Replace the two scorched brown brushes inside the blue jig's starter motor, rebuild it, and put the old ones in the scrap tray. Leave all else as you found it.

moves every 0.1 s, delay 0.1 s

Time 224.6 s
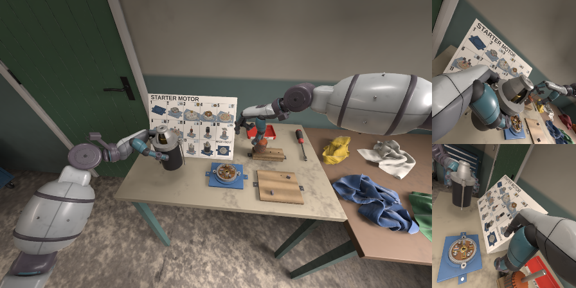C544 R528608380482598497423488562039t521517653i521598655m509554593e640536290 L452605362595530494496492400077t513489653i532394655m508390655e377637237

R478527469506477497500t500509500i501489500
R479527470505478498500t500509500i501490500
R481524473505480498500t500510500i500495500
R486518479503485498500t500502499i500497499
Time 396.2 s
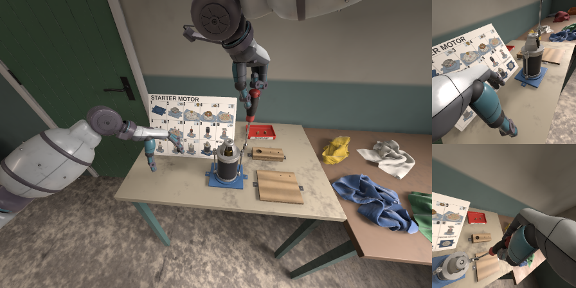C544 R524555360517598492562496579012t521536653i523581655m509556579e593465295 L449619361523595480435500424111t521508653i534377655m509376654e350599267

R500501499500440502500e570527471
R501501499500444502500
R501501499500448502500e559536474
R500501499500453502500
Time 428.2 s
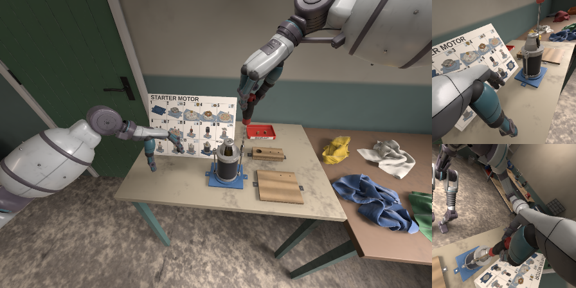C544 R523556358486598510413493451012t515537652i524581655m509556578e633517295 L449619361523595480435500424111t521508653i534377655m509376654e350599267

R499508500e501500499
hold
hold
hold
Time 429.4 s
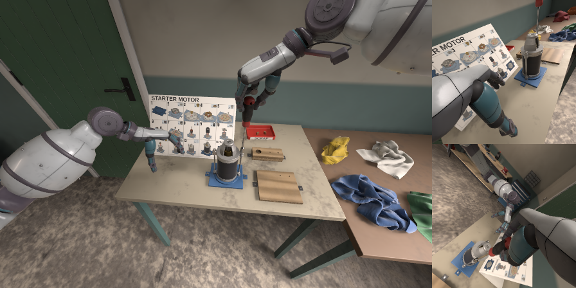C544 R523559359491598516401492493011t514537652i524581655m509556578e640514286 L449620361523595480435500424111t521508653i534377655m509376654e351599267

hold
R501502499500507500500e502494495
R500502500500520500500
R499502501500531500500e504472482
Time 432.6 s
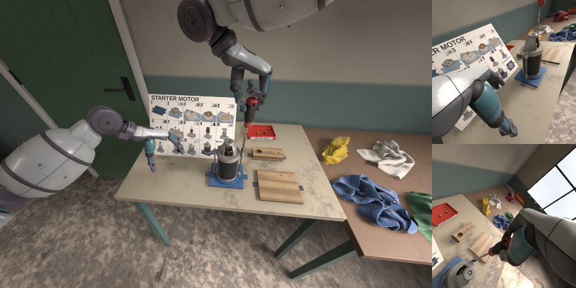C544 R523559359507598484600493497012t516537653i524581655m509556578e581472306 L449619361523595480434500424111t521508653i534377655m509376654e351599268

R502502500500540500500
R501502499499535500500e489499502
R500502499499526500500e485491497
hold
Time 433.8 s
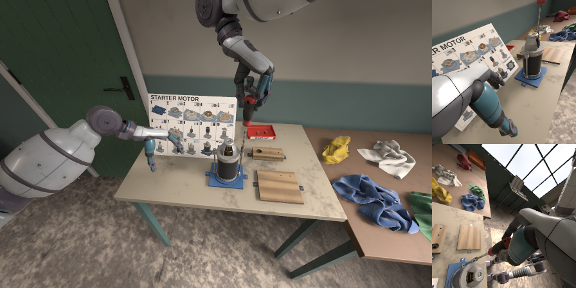C544 R523557359496598483580493441012t517536653i524581655m509556578e573470307 L449619361523595480435500424111t521508653i534377655m509376654e350599267

R500495499500446499500e504485488
R499498499500441499500e513485485
R499499500500440500500t507533488
R500500500500440500500e535490479
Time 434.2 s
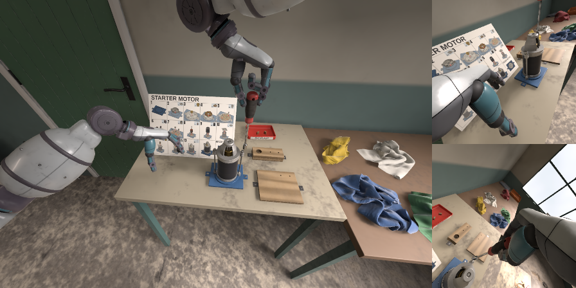C544 R523555359509598484599492510012t518536653i524581655m509556578e575465303 L449619361523595480434500424111t521508653i534377655m509376654e351599268

R500500500500440500500
R500500499500440500500e554500475
R500499499501440501500e564507472
R500500498500440502500
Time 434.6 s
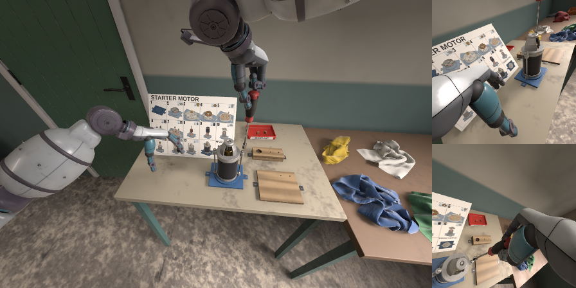C544 R524555360519598498550492586012t518536653i524581655m509556578e598464292 L449619361524595480435500424111t521508653i534377655m509376654e350599267

R500501498500442502500e573527471
R501501498500444502500t506533488
R501500499500448502500e562536472
R501501499500454501500
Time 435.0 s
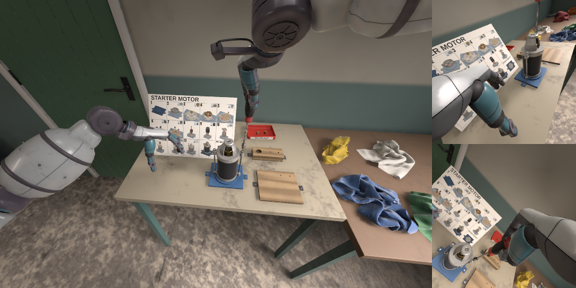C544 R523555360515598511475493597012t517536653i524581655m509556578e624475281 L449619361523595480435500424111t521508653i534377655m509376654e350599267

R500501498500458501500e539531482
R500501498499461502500
R501500499499463502500e528538494
R501501500499465502500e525552504
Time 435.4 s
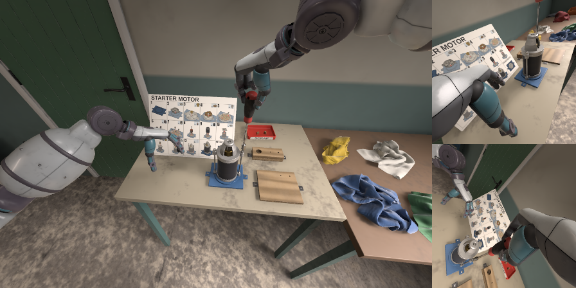C544 R523556359507598517428493569012t517536653i524581655m509556578e637488277 L449619361523595480435500424111t521508653i534377655m509376654e350599268

R501501500499466502500e520557510
R501501500499466502500
R501500500499465501500
R500500499499464501500
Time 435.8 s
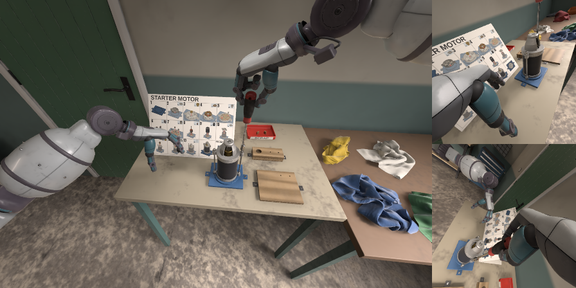C544 R523555359499598518406493534012t517536653i524581655m509556578e642504279 L449619361523595480435500424111t521508653i534377655m509376654e350599267

R499500499499462501500e492526521
R500501499499458500500
R500500500499456500500
R500502500498469500500
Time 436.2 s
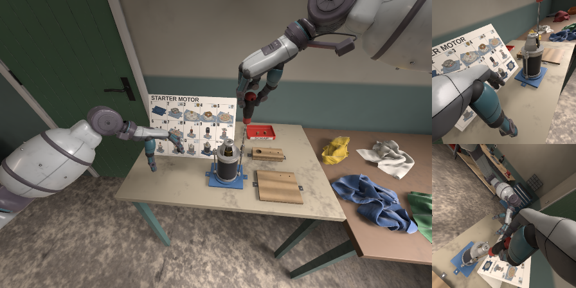C544 R523556359488598515404493472012t517536653i524581655m509556578e637518291 L449620361523595480434500424111t521508653i534377655m509376654e350599268

R499500500498486500500
R500498499499497500500e497498503
Re499495500
hold
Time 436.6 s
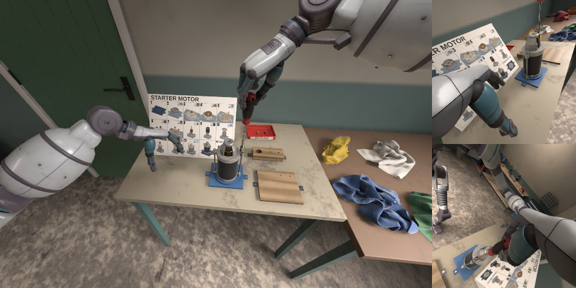C544 R523555358486598512408492461012t517536653i524581655m509556578e635519293 L449619361523595480435500424111t521508653i534377655m509376654e350598267

hold
hold
Rt506533488
hold
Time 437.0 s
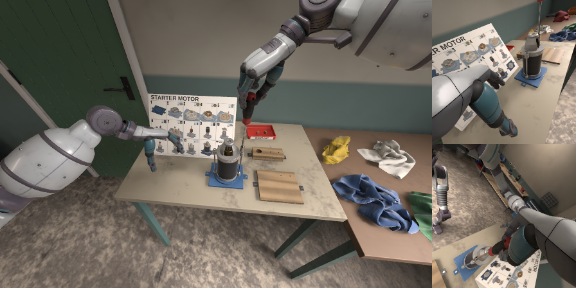C544 R523555358487598511408492461012t517536653i524581655m509556578e635518293 L449619361523595480435500424111t521508653i534377655m509376654e350599267

R498500499501500497500
R497502500502500495500
R497503500
R498504500500501498500
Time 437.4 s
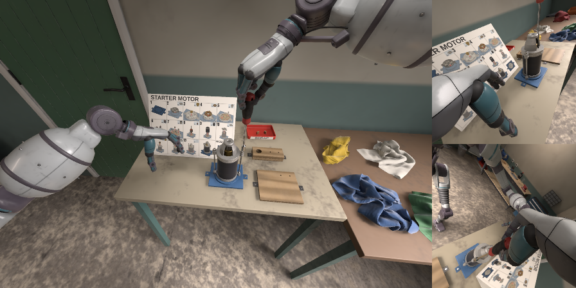C544 R522556358491599513408496461012t516537652i524581655m509556578e634517294 L449619361523595480434500424111t521508653i534377655m509376654e350599268

R500506500
R501508500
R501508500
R500508501
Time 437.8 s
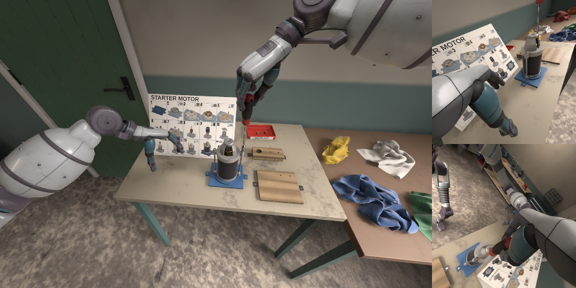C544 R522557358491599513408497462011t514537652i524581655m509556578e634517295 L449619361523595480434500424111t521508653i534377655m509376654e350599268

hold
hold
R501508503500517499500
R501508503500535499500e517486477
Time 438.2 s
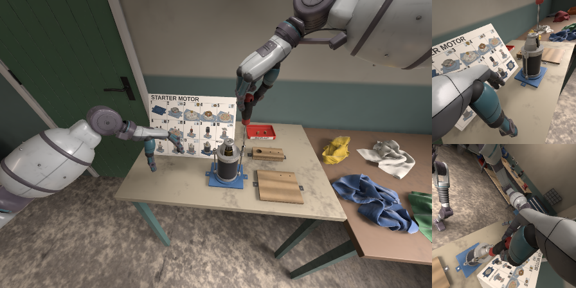C544 R522557359492599513407497463011t514537652i524581655m509556578e634517295 L449619361523595480435500424111t521508653i534377655m509376654e350599268

R501508502500538500500t511531489e518481474
R501508500501523500500
hold
R501508503500501500500
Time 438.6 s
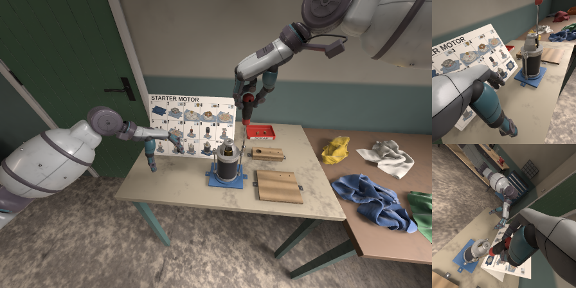C543 R522557359498599516400497504011t514537652i524581655m509556578e639511287 L449619361523595480434500424111t521508653i534377655m509376654e350599268

hold
hold
R501508501499515499500
R501508502499529499500e503478487
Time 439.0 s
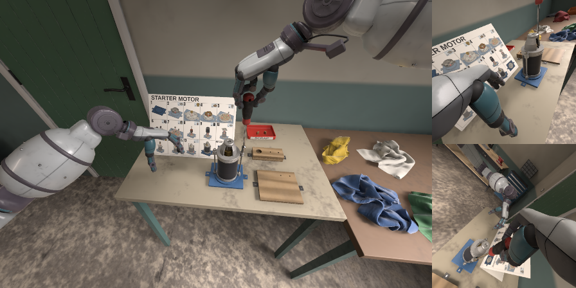C544 R522557360498599516401497510011t514537652i524581655m509556578e639510286 L449619361523595480434500424111t521508653i534377655m509376654e350599268

R501508502500536499500e502470484
R501508502501527500500e500476488
R501508502500514500500e498489496
hold
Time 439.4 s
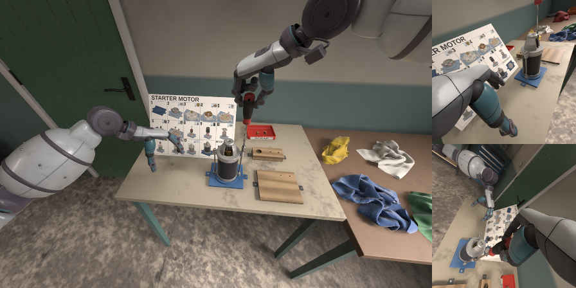C543 R522557360504599516410496544011t514537652i524581655m509556578e640501282 L449619361523595480435500424111t521508653i534377655m509376654e351599268

hold
R502508501500502499500
R501508500500514499500
R501508501500527499500
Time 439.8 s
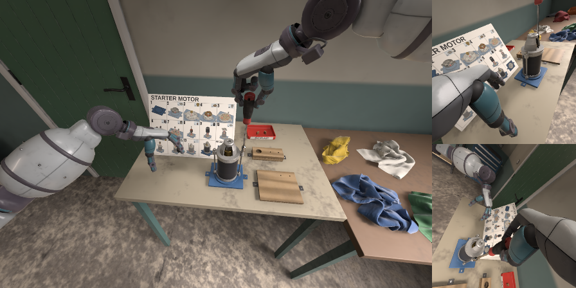C544 R522557360505599515414497552011t514537652i524581655m509556578e639499281 L449619361523595480435500424111t521508653i534377655m509376654e350599268

R501508501499534499500e489484504
R501507502500528499500e492496508
R501507502500515500500
hold
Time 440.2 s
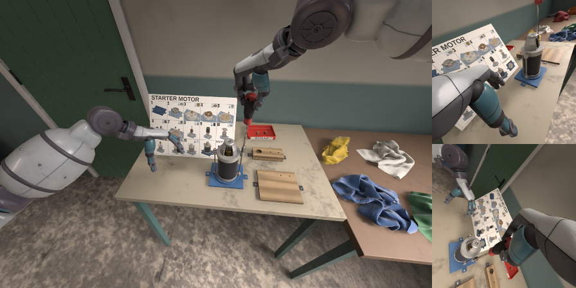C544 R523557360510599512437497578011t514537652i524581655m509556578e637495282 L449619361523595480435500424111t521508653i534377655m509376654e351599268

hold
hold
R501508501499518499500e494512514
R501508502499536499500e485524530
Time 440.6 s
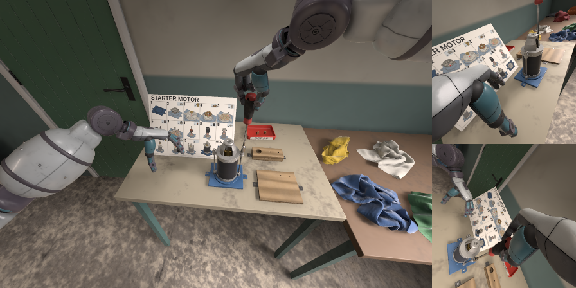C544 R523557361510599512440496580011t514537652i524581655m509556578e636495282 L449619361523595480434500424111t521508653i534377655m509376654e350599268

R500508503500539499500e481522533
R500508502500523499500
hold
R502507499499502499500
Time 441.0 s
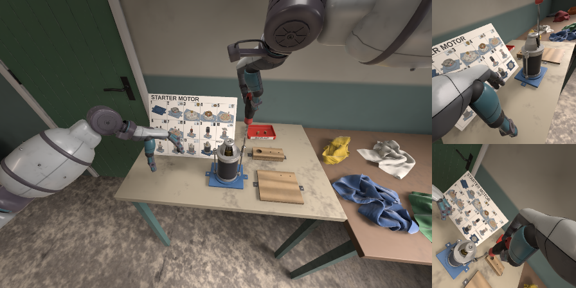C544 R523557360514599507477497597011t514537652i524581655m509556578e631501291 L449619361523595480435500424111t521508653i534377655m509376654e351599268

hold
hold
hold
R501508501499522500500
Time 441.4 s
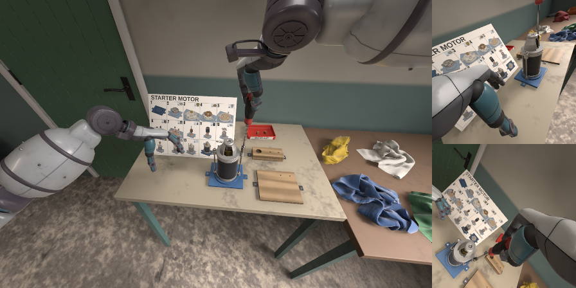C544 R523557361514599507478497597011t514537652i524581655m509556578e631500292 L449619361523595480435500424111t521508653i534377655m509376654e350599268

R502508501499542500500e464482525
R500507501500538499500
R499507501
hold
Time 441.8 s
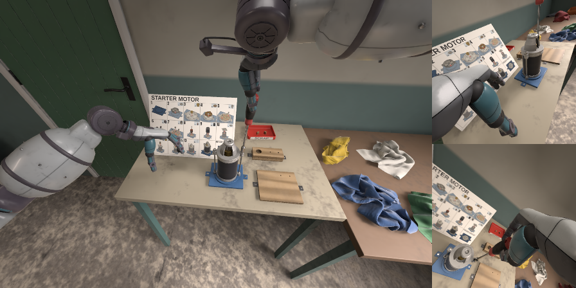C544 R524558361515599500520497598011t514537652i524581655m509556578e621495298 L449620361523595480434500424111t521508653i534377655m509376654e351599268

hold
R503508499499525500500e476494515
R501508500499545500500e459490525
R497507501499537499500
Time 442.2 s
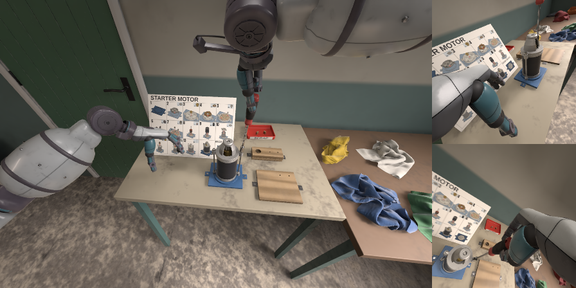C543 R524558360513599495549498587011t514537652i524581655m509556578e611492304 L449619361523595480434500424111t521508653i534377655m509376654e350599268

R498507502499516498500
hold
hold
R502508498499524500500e475477503
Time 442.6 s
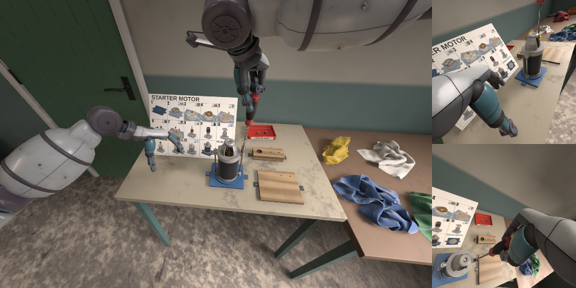C544 R524558360514599493560497580011t514537652i524581655m509556578e608492306 L449619361523595480434500424111t521508653i534377655m509376654e350599268

R500508499499544500500e449451500
R497507501500537499500e455457498
R497507502500516499500e479482499
R502507500
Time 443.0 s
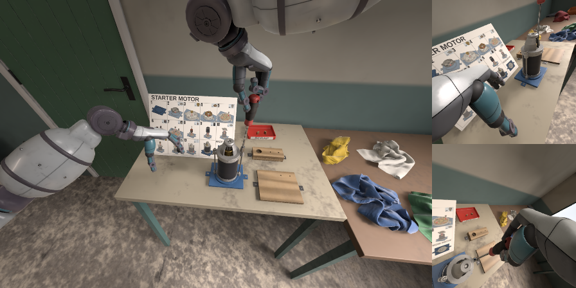C544 R524558360510599489588497548011t514537652i524581655m509556578e596478305 L450619361524595480435500424111t521508653i534377655m509376654e352599268

hold
R504507499499504501500
R500508500499524501500e479491503
R498507500499543500500e467490507
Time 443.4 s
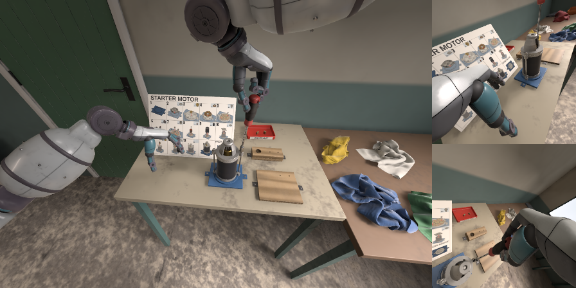C544 R524558359509599488590497543011t514537652i524581655m509556578e593477305 L449619361523595480434500424111t521508653i534377655m509376654e350599268

R497507501499535499500e475496508
R499507501499516500500e490503506
hold
hold
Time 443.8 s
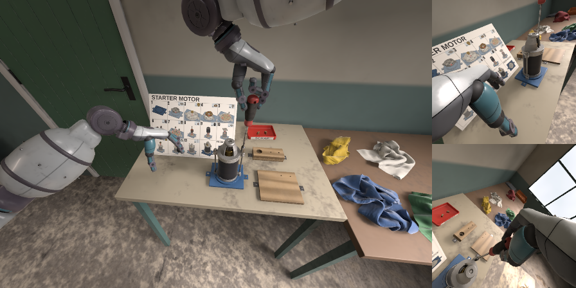C544 R524558359504599485600497505011t514537652i524581655m509556578e585473306 L449619361523595480435500424111t521508653i534377655m509376654e351599267

R500508499499524501500e483493501
R498508499499544500500e479494503
R497507501500537500500e485500505
R499507502499516500500
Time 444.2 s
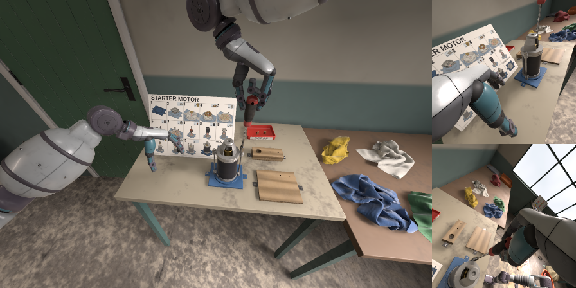C543 R523558359498599485595497468011t514537652i524581655m509556578e580471307 L449619361523595480434500424111t521508653i534377655m509376654e351599268

hold
hold
R500500500
R499493501500496501500
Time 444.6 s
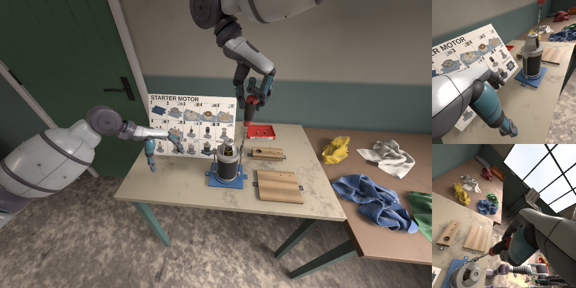C544 R523557359497599485593497462012t515536652i524581655m509556578e578471307 L449619361523595480435500424111t521508653i534377655m509376654e350599268

R499491502500478500500
R500492502499457500500e510490490
R500497500499445500500e518490487
R500498500500443500500
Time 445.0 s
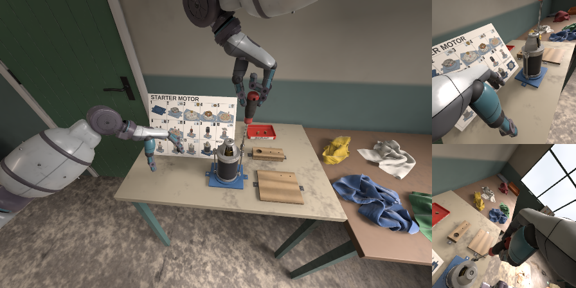C544 R524555359504599484599497511012t516536652i524581655m509556578e583468303 L449619361523595480434500424111t521508653i534377655m509376654e351599267

R500501501500443499500e535496482
R500501502500442499500
R499501501500442500500e557519484
R499500499500443501500
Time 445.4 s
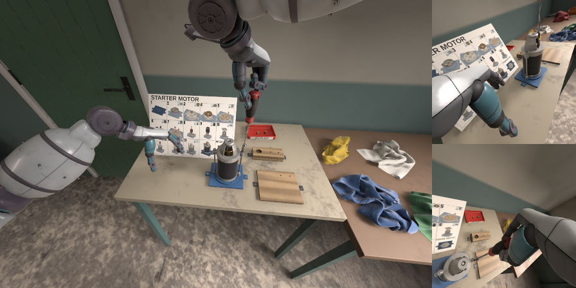C544 R524555360516598492561496579012t516536652i524581655m509556578e599470297 L449619361524595480435500424111t521508653i534377655m509376654e351599267

R500501499500443501500
R500501499501443501500e564531473
R500501498501445501500
R500501497500448501500e553535473
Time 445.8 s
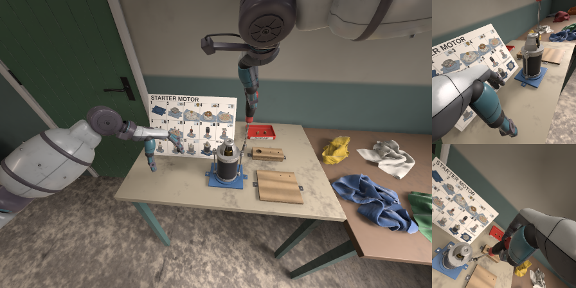C544 R523555360518598505496496600012t516536652i524581655m509556578e618479290 L449619361523595480435500424111t521508653i534377655m509376654e350599267

R500501498500453501500t507532489i505468488
R500501499500457501500e533530482
R500501499500460502500
R501501499500462502500
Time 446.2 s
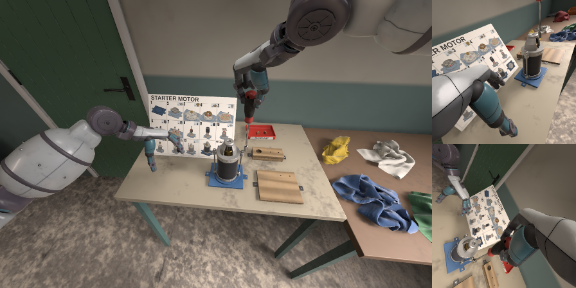C544 R523555359511598516431496573011t514537652i529580655m509556578e637494280 L449619361523595480435500424111t521508653i534377655m509376654e350599267

R501501499499464502500e515527497
R501501499499465501500t511532489
R501500499499465501500
R501501499499463501500
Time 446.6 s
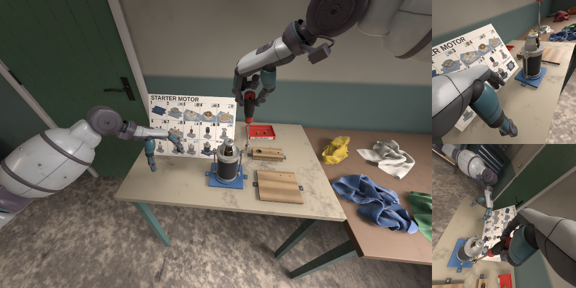C544 R523555359503598519407495537010t514537652i529580655m509556578e641502280 L449619361523595480435500424111t521508653i534377655m509376654e350599268

R501501499499462501500e496528517
R501502499499460501500
R502501499499455501500t512532489
R501500499499456501500e477522532
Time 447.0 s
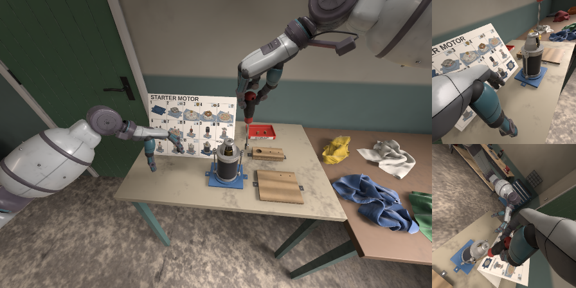C544 R523555358492598518401495484011t514537652i529580655m509556578e640513286 L449619361523595480435500424111t521508653i534377655m509376654e350599267

R500500500499471501500
hold
R500501498499498499500
Rt512533489
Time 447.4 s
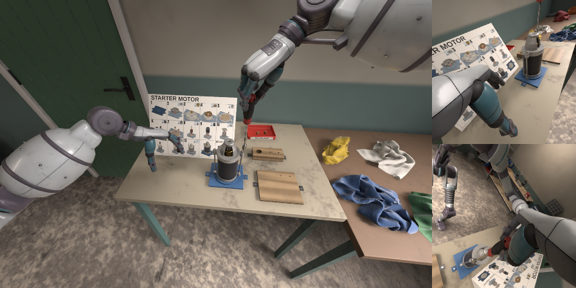C544 R523556358485598514413494452011t515537652i529580655m509556578e634520294 L449620361523595480434500424111t521508653i534377655m509376654e351599267

hold
hold
hold
hold
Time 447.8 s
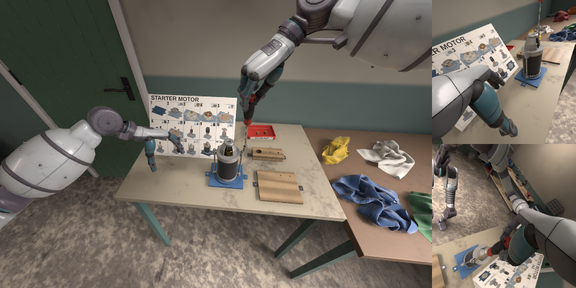C544 R523556358486598514413494452011t516537652i529580655m509556578e634520295 L449620361523595480435500424111t521508653i534377655m509376654e350599267

Rt512533488
hold
R500500500500500501500
R501501501500500504500
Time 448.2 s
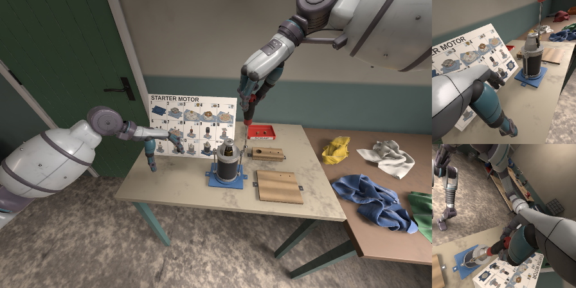C544 R523556358486598514413494452011t518536653i529580655m509556578e634520295 L449619361523595480435500424111t521508653i534377655m509376654e350599268

R503501501500500506500
R503501500500500505500
hold
hold
